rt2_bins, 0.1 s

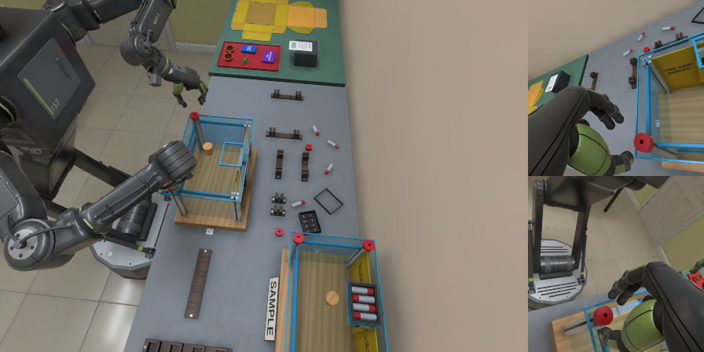R 421 -183 236, 0 0 -100, -70 71 0, 37, tips 15 21 125, 24 73 125, 6 73 126, -10 40 66, -21 39 60. L 421 110 256, 0 0 -100, -88 -47 -1, 38, tips 15 -20 124, 24 -73 125, 6 -73 125, -10 -40 66, -21 -39 60. Base. Camera 701 -570 892, -3 55 -83, 100 9 3

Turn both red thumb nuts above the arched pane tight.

0 128 128 127 128 128 143 156 128 128 128 128 128 128 128 128 128 128 128 128 128 128 128 128 126 122 129 127 134 154 128 128 128 128 128 128 128 128 128 128 128 128 128 128 128 128 128 128
